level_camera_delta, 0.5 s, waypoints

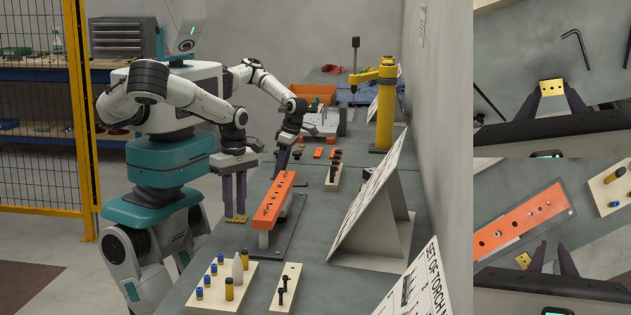R -13 567 1424, 0 100 0, -78 0 -63, 30. L 144 634 1950, -23 97 9, -35 0 -94, 57. Base. Camera 649, 0 28 96, 100 1 0

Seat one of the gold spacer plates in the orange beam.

L500450464500498500490
